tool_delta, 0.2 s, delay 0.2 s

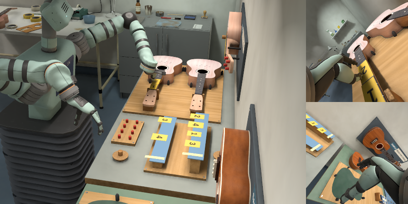R -203 647 983, 0 100 0, 90 0 -45, 81, tips 13 -10 103, 18 89 104, 3 90 105. L 15 851 1762, 3 98 22, -8 22 -97, 10, tips 14 -38 102, 18 -85 106, 5 -37 58. Base. Camera 934, 1 49 87, 100 -2 0

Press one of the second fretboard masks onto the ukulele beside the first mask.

R500500500500500500500 L503514462500500500506t499506502i500500500m500500501 B500500500
